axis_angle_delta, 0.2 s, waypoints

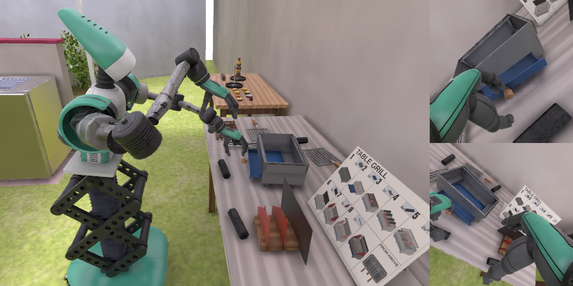R 474 -150 356, 0 0 -100, 100 0 0, 96, tips 15 -12 123, 21 106 124, 4 106 125, -13 107 122, -28 104 102. L 585 33 90, 15 -2 -99, -98 15 -15, 50, tips 15 -15 124, 24 -79 126, 7 -80 125, -10 -41 65, -22 -39 59. Base. Camera 372 -1067 709, 9 89 -45, 100 -9 2

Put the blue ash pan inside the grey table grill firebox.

right position: 0.0 0.0 0.0
left position: -2.0 0.3 -1.0; rotation: 0.15 0.95 0.27 1.9; gripper: 5.0; thumb: 0.0 0.1 0.0; index: 0.0 0.0 0.0; middle: 0.0 0.0 0.0; ring: 0.0 0.0 0.0; little: 0.0 0.0 -0.1
base: 0.0 0.0 0.0
